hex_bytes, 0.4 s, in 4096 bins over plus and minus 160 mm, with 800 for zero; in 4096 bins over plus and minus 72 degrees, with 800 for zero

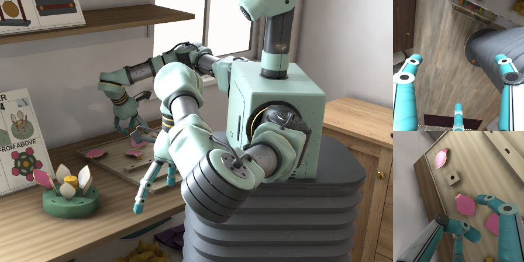R -168 775 2080, 34 79 50, -16 58 -80, 65, tips 0 28 102, 40 23 147, -41 23 147. L -13 573 1129, 0 100 0, -10 0 99, 142, tips 0 82 147, 71 -41 147, -71 -41 147. Base. Camera 862, 2 35 94, 100 -6 0

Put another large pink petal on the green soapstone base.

7F279292083381296A8A7800800800800800800800800800800800800800800800000800800800800800800800800800800800800
